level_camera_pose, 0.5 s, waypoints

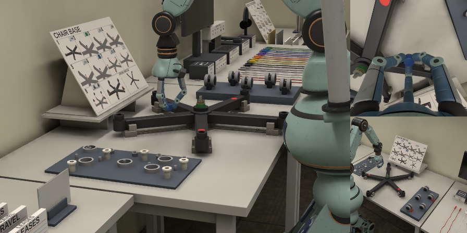R -31 467 1735, 0 100 -1, -100 0 0, 16, tips 0 -16 146, 14 8 145, -14 8 146. Base. Camera 582, -1 28 96, 100 2 0
R492617684500600499400500500016t500500500i500500500m500500500 B500500500

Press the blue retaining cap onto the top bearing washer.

R510612708500600500400500500002t500521488i474486482m527484481
